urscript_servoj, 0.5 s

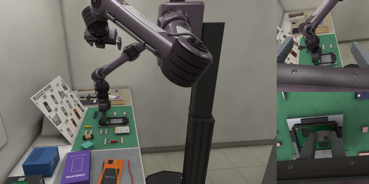R joints 56 11 -88 64 -69 -28 -57, 456 -22 27, 1 0 -100, 25 -97 0, 25. L joints -24 71 49 136 -63 43 -119, 352 174 494, 15 -88 -45, -99 -11 -13, 110. Torso joints 872. Base. Camera 100 932 562, 14 -93 -34, -99 -14 0
servoj([0.9739, 0.1923, -1.5428, 1.1174, -1.1968, -0.4861, -0.9956]) # right
rq_move(196) # right
servoj([-0.4117, 1.2390, 0.8639, 2.3699, -1.0958, 0.7570, -2.0839]) # left
rq_move(0) # left
set_torso([0.872])
set_base([0.000, 0.000, 0.0000])

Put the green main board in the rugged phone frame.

servoj([0.9747, 0.1880, -1.5431, 1.1108, -1.1980, -0.4849, -0.9965]) # right
rq_move(189) # right
